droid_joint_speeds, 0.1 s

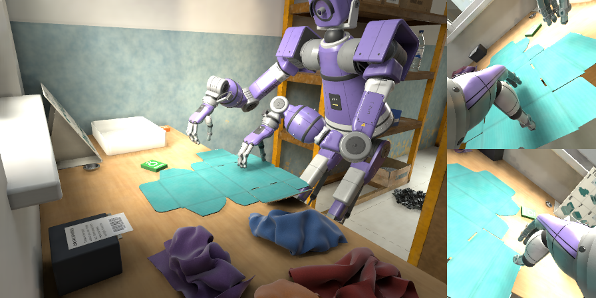R joints 55 39 -23 109 35 -84 29, 530 -224 817, -10 5 -99, 99 4 -10, 35, tips 15 22 125, 21 72 126, 4 72 125, -12 73 122. L joints 53 11 -61 115 -7 -99 60, 418 -43 766, 0 0 -100, -100 1 0, 93, tips 15 7 124, 21 -101 125, 4 -101 126, -13 -99 122. Torso joints 383. Base. Camera 1041 740 1155, -50 -80 -33, -85 53 2

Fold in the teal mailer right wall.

[0.46, -0.25, -0.06, -0.56, 0.14, 0.06, -0.24, 0.54, 0.000, 0.000, 0.000, 0.000, 0.010, 0.000, 0.000, 0.010, 0.000, 0.000, 0.010, 0.000, -0.04, -0.01, -0.08, -0.09, -0.12, 0.10, 0.06, 0.00, 0.000, 0.015, -0.011, 0.000, -0.011, -0.010, 0.000, -0.010, -0.009, 0.000, 0.000, 0.000, -0.001, 0.000, 0.000, 0.00]
